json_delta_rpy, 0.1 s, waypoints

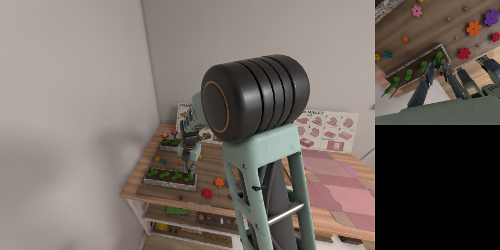R 398 242 143, 0 0 -100, -17 -98 0, 23. Base. Camera 5 156 720, 79 19 -58, 24 -97 0

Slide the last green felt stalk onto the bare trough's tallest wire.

{"arm": {"position": {"x": 0.0, "y": 0.0, "z": 6.0}, "rotation": {"roll": 0.4, "pitch": -0.4, "yaw": -0.3}}, "base": {"forward": -0.3, "left": -0.2, "turn_left": 0.0}}
